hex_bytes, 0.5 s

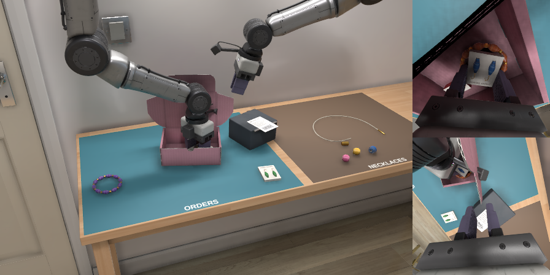R 94 450 1044, -29 96 0, -3 -1 100, 21. L -32 623 969, 0 100 0, 72 0 -69, 49. Base. Camera 650, 0 52 86, 100 1 0

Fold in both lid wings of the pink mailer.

800800800800800800C5E80280180A800800800596800800800
